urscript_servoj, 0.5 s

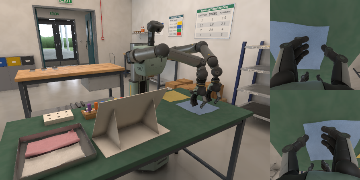R joints 105 5 -121 68 -67 26 -19, 622 -48 62, -2 2 -100, -99 11 2, 35, tips 0 -27 145, 23 26 147, 0 26 147, -23 26 147. L joints 107 10 -127 69 -64 28 -38, 641 122 60, -1 1 -100, 99 -12 -1, 35, tips 0 27 145, 23 -26 147, 0 -26 147, -23 -26 147. Torso joints 684. Base. Camera 1223 -1125 537, -75 59 -30, 62 78 0
servoj([1.8303, 0.0858, -2.1112, 1.1849, -1.1671, 0.4490, -0.3390]) # right
rq_move(184) # right
set_thumb([0.000, -0.027, 0.145]) # right
set_index([0.023, 0.026, 0.147]) # right
set_middle([0.000, 0.026, 0.147]) # right
set_ring([-0.023, 0.026, 0.147]) # right
servoj([1.8669, 0.1797, -2.2210, 1.1990, -1.1194, 0.4831, -0.6647]) # left
rq_move(184) # left
set_thumb([0.000, 0.027, 0.145]) # left
set_index([0.023, -0.026, 0.147]) # left
set_middle([0.000, -0.026, 0.147]) # left
set_ring([-0.023, -0.026, 0.147]) # left
set_torso([0.684])
set_base([0.000, 0.000, 0.0000])

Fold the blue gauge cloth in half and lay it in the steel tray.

servoj([1.7567, -0.0185, -2.1711, 0.9830, -1.1579, 0.5195, -0.3912]) # right
set_middle([0.000, 0.025, 0.147]) # right
set_ring([-0.023, 0.025, 0.147]) # right
servoj([1.7709, 0.1238, -2.2282, 1.0024, -1.1553, 0.5116, -0.8103]) # left
set_index([0.023, -0.025, 0.147]) # left
set_middle([0.000, -0.025, 0.146]) # left
set_ring([-0.023, -0.025, 0.147]) # left
set_base([0.000, 0.000, -0.0001])
